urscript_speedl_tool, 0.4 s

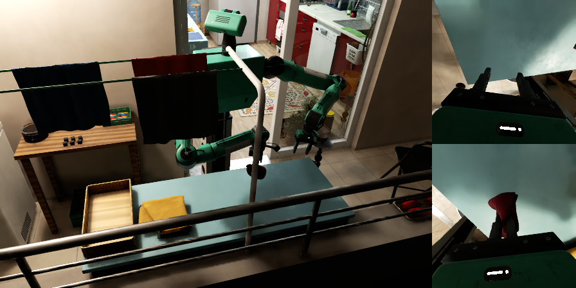R 216 1070 1307, -1 100 0, -16 0 -99, 10. L 462 1042 1409, -17 99 1, -99 -17 -1, 59. Base. Camera 2013, 0 58 82, 100 -1 0

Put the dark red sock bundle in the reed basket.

speedl(in_tool([-0.001, 0.000, 0.000, 0.00, 0.00, 0.00]), a=5) # right
rq_move(243) # right
speedl(in_tool([0.000, 0.001, 0.000, 0.00, 0.00, 0.00]), a=5) # left
rq_move(118) # left
set_base([-0.004, -0.034, -0.011])
